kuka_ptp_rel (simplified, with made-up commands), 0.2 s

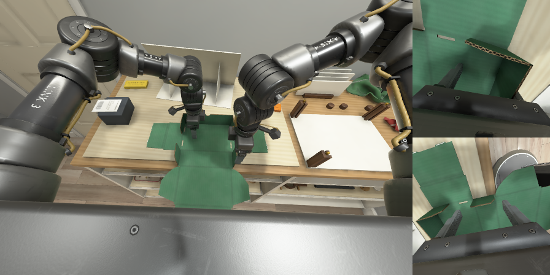R joints 106 13 -108 130 -69 2 117, 376 -102 109, 1 0 -100, -100 2 -1, 92. L joints 96 5 -116 89 -65 7 82, 520 68 26, 0 0 -100, 100 -2 0, 80. Torso joints 748. Base. Head 2 57. Camera 117 3 581, 54 2 -84, 4 -100 0

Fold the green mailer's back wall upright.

R: PTP_REL {A1 -4.43, A2 -0.84, A3 -2.32, A4 -1.21, A5 0.17, A6 -5.06, A7 -0.80}
L: PTP_REL {A1 0.00, A2 0.01, A3 0.01, A4 0.11, A5 -0.01, A6 -0.08, A7 0.09}
L: GRIP(79.7)
